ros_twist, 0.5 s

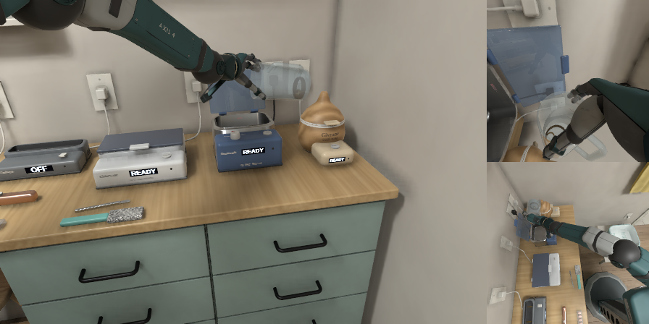R 647 664 991, 75 28 -60, 8 86 50, 96, tips 15 -14 122, 21 101 125, 4 99 126. Camera 455 -226 1198, 13 88 -46, 99 -17 -4

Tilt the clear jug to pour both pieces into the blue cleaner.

twist: {linear: {x: 0.000, y: 0.001, z: -0.001}, angular: {x: -0.04, y: -0.06, z: 0.02}}
gripper: {position: 0.085}
thumb: {thumb_x: 0.000, thumb_y: 0.000, thumb_z: 0.000}
index: {index_x: 0.000, index_y: 0.000, index_z: 0.000}
middle: {middle_x: 0.000, middle_y: 0.000, middle_z: 0.000}
